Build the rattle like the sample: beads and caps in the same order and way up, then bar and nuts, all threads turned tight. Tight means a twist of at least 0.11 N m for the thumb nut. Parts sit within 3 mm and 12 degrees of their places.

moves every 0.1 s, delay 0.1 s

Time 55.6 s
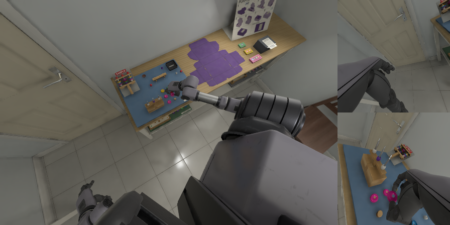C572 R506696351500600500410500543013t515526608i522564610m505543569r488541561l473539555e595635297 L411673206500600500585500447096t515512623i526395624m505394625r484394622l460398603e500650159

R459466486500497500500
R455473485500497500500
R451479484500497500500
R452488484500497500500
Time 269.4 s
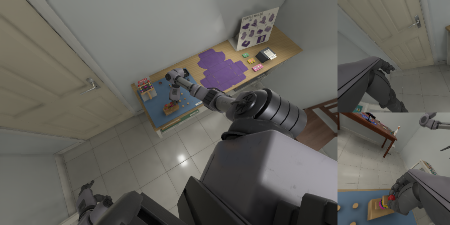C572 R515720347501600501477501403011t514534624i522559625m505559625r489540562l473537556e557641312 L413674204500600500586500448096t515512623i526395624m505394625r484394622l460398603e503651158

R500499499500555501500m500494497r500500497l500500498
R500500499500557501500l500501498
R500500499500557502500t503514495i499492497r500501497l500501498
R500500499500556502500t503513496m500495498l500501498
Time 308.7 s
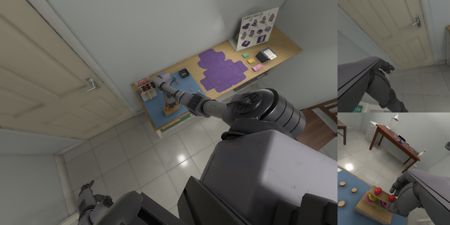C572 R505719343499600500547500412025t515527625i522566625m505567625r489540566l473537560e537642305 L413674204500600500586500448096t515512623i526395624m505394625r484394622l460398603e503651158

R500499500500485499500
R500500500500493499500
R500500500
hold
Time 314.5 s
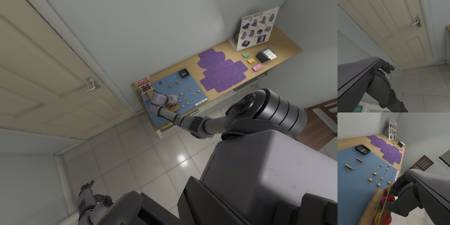C572 R505719343500600499587500550024t515528625i522566625m505567625r488541560l473539554e541651277 L413674204500600500586500448096t515512623i526395624m505394625r484394622l460398603e503651158

R500499499501444501500r500500504
R500499499501443501500
R500500499500443501500
R500499500500444501500
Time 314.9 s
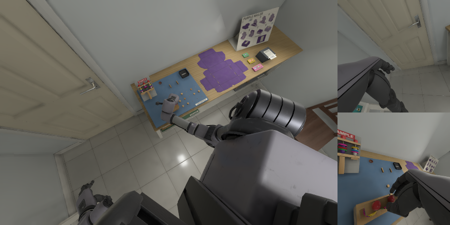C572 R505719342501600499521501598024t515527624i522566625m505567625r489540566l473538559e560652267 L413674204500600500586500448096t515512623i526395624m505394625r484394622l460398603e502651158

R500499500500445502500
R500499500500447502500
R501499500500449501500
R501499500499448501500
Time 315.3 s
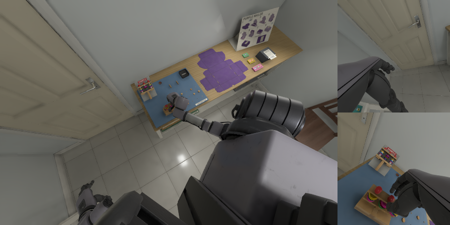C572 R505719342501600500443501582024t515527624i522566625m505567625r489540566l473538559e578649271 L413674204500600500586500448096t515512623i526395624m505394625r484394622l460398603e502651158

R500499500499449501500
R500499501499448501500
R500500501499447501500
R500499501498446501500
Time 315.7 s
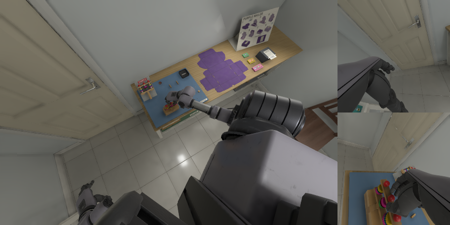C572 R505719342501600501402501520024t515527624i522566625m505567625r489540566l473538559e586644289 L413674204500600500586500448096t515512623i526395624m505394625r484394622l460398603e503651158

R499499500498444501500
R499498501498443501500
R499499501498443500500
R499499500498444499500
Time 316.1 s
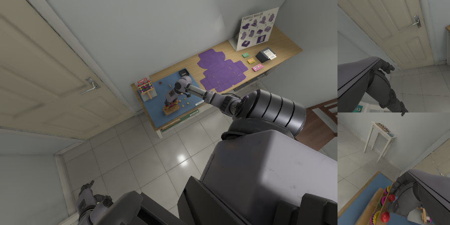C572 R505719342500600501424501435024t515527624i522567625m505566625r489540566l473538559e571642307 L413674204500600500586500448096t515512623i526395624m505394625r484394622l460398603e503651158

R499500499499443499500
R499499500499444499500
R499499500499443499500
R498499500499447499500
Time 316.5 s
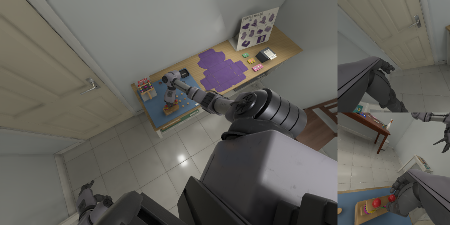C572 R506720343499600501487501401024t515527624i522567625m505567625r489540566l473538559e551642309 L413674204500600500586500448096t515512623i526395624m505394625r484394622l460398603e503651158

R499499500500455498500
R500499500500464498500
R499499499500474499500
R499499500500485499500
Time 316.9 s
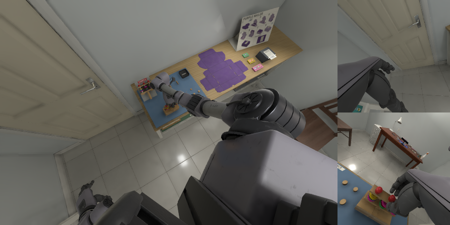C572 R505720343499600500552500414024t515527624i522567625m505567625r489540566l473538559e535642304 L413674204500600500586500448096t515512623i526395624m505394625r484394622l460398603e503651158

R500500500
hold
R500500500500500500500
hold
hold
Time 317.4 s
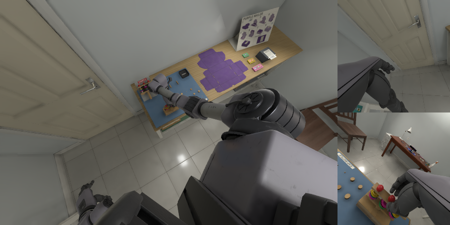C572 R505719343500600500563500422024t515527624i522567625m505567625r489540566l473538559e532642302 L413674204500600500586500448096t515512623i526395624m505394625r484394622l460398603e503651158

Rt500504500i500497500m500497500
Rt500505500i500495500m500496500
R500500500500501500500t500505500m500496500
R500500500500502500500t500505500i500495500m500496500
R500500500500508500500t500501500i500499500m500498500
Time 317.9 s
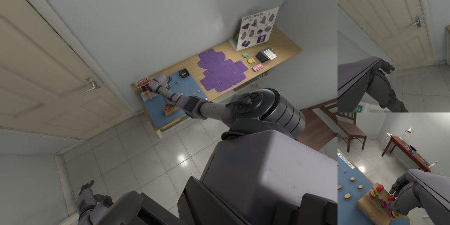C572 R505719343500600500562500422015t515532625i522562625m505563625r489540566l473538559e532642303 L413674204500600500586500448096t515512623i526395624m505394625r484394622l460398603e503651158

R501500500500516500500t501509498i500495499m500497499r500500499
R501500500500527500500t502517494i499492497m500493497r500500497l500500497
R501500499500536500500
R501500499500546500500t502516494i499491497m500492497r500500497
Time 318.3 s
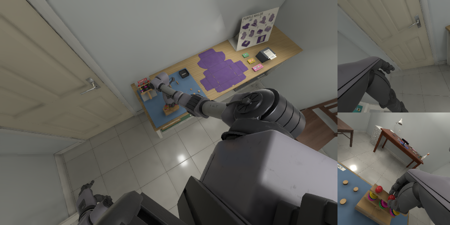C572 R505719343500600500536500407010t515535624i522560625m505561625r489540564l473538558e539642307 L413674204500600500586500448096t515512623i526395624m505394625r484394622l460398603e503651158

R501500499500553500500r500500497l500500498
R500500500500556501500t502517494i499490497m500491497l500500498
R500500499500556501500r500500497l500500498
R500500499499556501500m500492497r500501497l500501498
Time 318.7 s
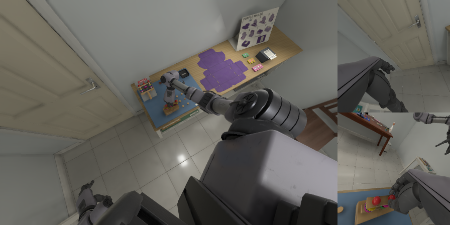C572 R505720342501600501471501404010t514535624i522560625m505560625r489540561l473538555e555642309 L413674204500600500586500448096t515512623i526395624m505394625r484394622l460398603e502651158

R500500499500556501500t503515495i499492497m500493497l500501498
R499500499501555501500t503514495m500494497r500501498l500501498
R499500499501555501500t503513496i499493498m500495498r500501498l500501498
R499500500501555502500t502512496i500494498
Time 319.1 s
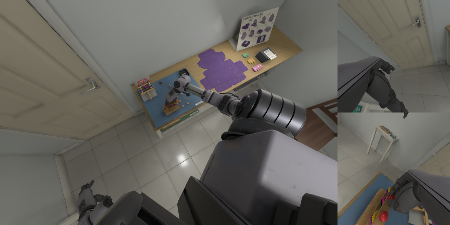C572 R505720342502600500410502456010t515535624i522559625m505560625r488541558l473539553e579641303 L413674204500600500586500448096t515512623i526395624m505394625r484394622l460398603e502651158

R499500500501554502500r500501499l500501499
R499500499501554501500r500501499l500501499
R499500500501551500500
R499500500501551500500
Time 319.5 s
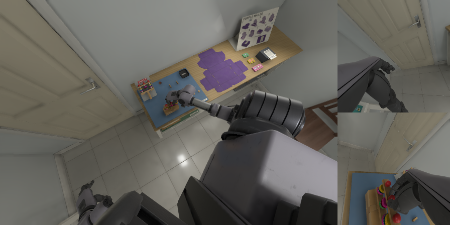C572 R505719342500600498410501543010t515535624i522560625m505560625r488543556l472540551e585646281 L413674204500600500586500448096t515512623i526395624m505394625r484394622l460398603e503651158

R499500500502550500500
R498500500502552499500
R498500500501555499500
R499500501501555499500
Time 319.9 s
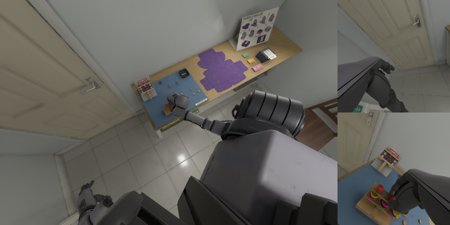C572 R505720342500600499455501589010t515535624i522560625m505560625r488543556l472540551e576650270 L413674204500600500586500448096t515512623i526395624m505394625r484394622l460398603e503651158

R500500501501556499500
R500500501501555499500
R500500501501556498500
R500500501500557498500
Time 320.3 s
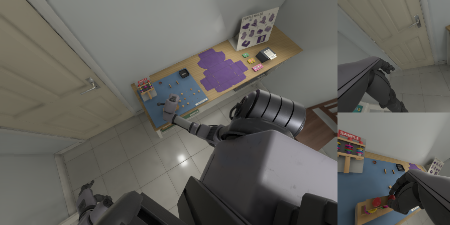C572 R505720342499600499534501594010t515535624i522560625m505560625r488543556l472540551e558652267 L413674204500600500586500448096t515512623i526395624m505394625r484394622l460398603e503651158

R500500500500556499500
R501500500500556499500
R501500500499555499500
R500499500499552499500
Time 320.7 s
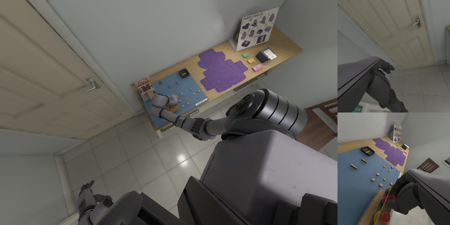C572 R505720343499600501592501539010t515535624i522560625m505560625r488543556l472540551e539651278 L413674204500600500586500448096t515512623i526395624m505394625r484394622l460398603e503651158

R501499500499544498500
R501500500499534499500
R500499500499525500500
R500499499499515500500
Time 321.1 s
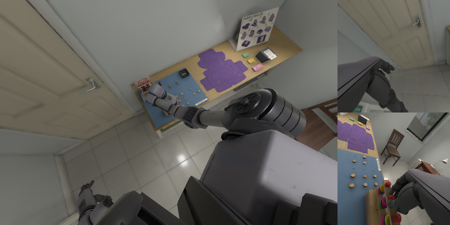C572 R505720343500600501596500473010t515535624i522560625m505560625r488543556l472540551e531646292 L413674204500600500586500448096t515512623i526395624m505394625r484394622l460398603e503651158

R500500500
hold
hold
Rt502510497i500495498m500496498
R500500500500499500500t500503499i500498499m500499499
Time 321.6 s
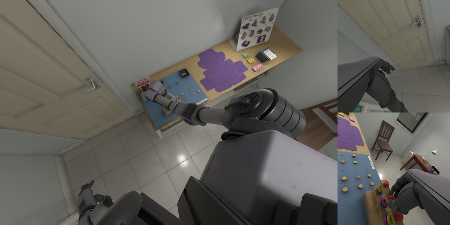C572 R505720343500600500592500461010t515535624i522560625m505560625r488543556l472540551e530645294 L413674204500600500586500448096t515512623i526395624m505394625r484394622l460398603e503651158

R500500500500494500500t500499500i500501500m500501500
R500500500500487500500
R500500500500476500500t500499500i500501500m500501500
R499500500500467500500t500499500i500501500m500501500
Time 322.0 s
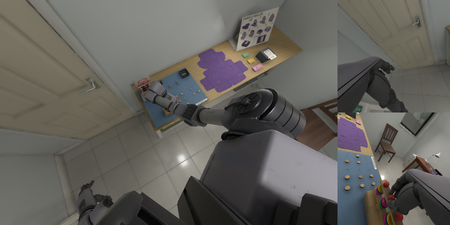C572 R505720343500600500595500470013t515533624i522561625m505561625r488543556l472540551e530646293 L413674204500600500586500448096t515512623i526395624m505394625r484394622l460398603e503651158

R499500499500457500500t500497500i500503500m500503500
R500500499500448500500t500495500i500504500m500505500
R500500499501444500500t500496500m500503500
R500500499501444500500m500502500r500498505l500499504
